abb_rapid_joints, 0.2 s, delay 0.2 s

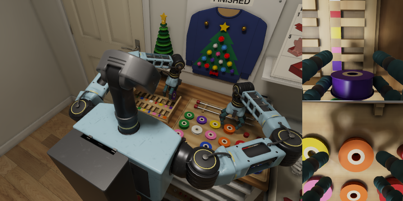R joints 91 52 -93 89 -90 87 -54, 524 -274 70, 0 1 -100, 2 -100 -1, 56, tips 18 -36 131, 19 36 131, -19 36 131, -19 -36 131. L joints 110 11 -119 66 -67 83 50, 556 95 108, 0 16 -99, 100 3 0, 48, tips 19 32 131, 19 -32 131, -19 -34 131, -19 34 131. Torso joints 636. Base. Camera -216 -259 802, 63 40 -66, 51 -86 -4
T_ROB_R: MoveAbsJ [90.8,52.2,-93.0,89.4,-89.5,87.2,-54.1], vmax, fine, tool0;
T_ROB_R: g_MoveTo 56.2;
T_ROB_R: Set_thumb [18.4,-36.4,130.6];
T_ROB_R: Set_index [18.6,35.9,131.0];
T_ROB_R: Set_middle [-18.6,36.0,130.9];
T_ROB_R: Set_ring [-18.6,-36.1,131.1];
T_ROB_L: MoveAbsJ [110.1,10.7,-119.3,66.4,-67.2,83.2,49.6], vmax, fine, tool0;
T_ROB_L: g_MoveTo 47.8;
T_ROB_L: Set_thumb [18.6,32.0,131.4];
T_ROB_L: Set_index [18.6,-32.0,131.0];
T_ROB_L: Set_middle [-18.6,-34.3,131.2];
T_ROB_L: Set_ring [-18.6,34.2,131.2];
Set_torso [635.6];
Set_base [0.0,0.0,0.0];

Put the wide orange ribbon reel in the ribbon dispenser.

T_ROB_R: MoveAbsJ [89.1,52.2,-93.6,88.3,-90.4,85.2,-55.1], vmax, fine, tool0;
T_ROB_R: g_MoveTo 56.6;
T_ROB_R: Set_thumb [18.4,-36.6,130.6];
T_ROB_R: Set_index [18.6,36.2,131.0];
T_ROB_R: Set_middle [-18.6,36.2,131.1];
T_ROB_R: Set_ring [-18.6,-36.4,131.2];
T_ROB_L: MoveAbsJ [108.7,10.3,-119.8,66.5,-67.9,81.8,50.2], vmax, fine, tool0;
T_ROB_L: g_MoveTo 48.1;
T_ROB_L: Set_thumb [18.6,32.2,131.4];
T_ROB_L: Set_index [18.6,-32.4,131.0];
T_ROB_L: Set_middle [-18.6,-12.3,126.2];
T_ROB_L: Set_ring [-18.6,12.2,126.2];
Set_base [-0.1,-0.2,0.0];
